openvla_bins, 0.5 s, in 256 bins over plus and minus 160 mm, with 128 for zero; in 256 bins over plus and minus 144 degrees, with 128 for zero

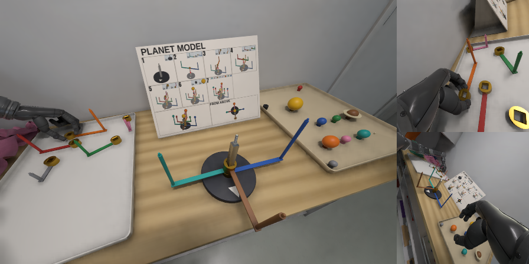R 491 -17 143, -22 56 80, -79 -59 19, 42, tips 15 18 124, 24 75 125, 6 75 125, -10 40 66, -21 39 60. L -487 8 498, 23 78 58, -59 58 -56, 26, tips 15 -25 125, 24 -65 125, 7 -68 125, -10 -41 65, -21 -40 59. Base. Head 6 23. Camera 1117, -4 -71 -70

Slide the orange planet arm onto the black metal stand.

128 128 128 128 128 128 111 128 128 128 128 128 128 128 128 128 128 128 128 128 128 128 127 110 111 128 128 128 23 129 117 123 127 134 125 127 134 125 128 128 125 128 128 125 128 128 128 128 128
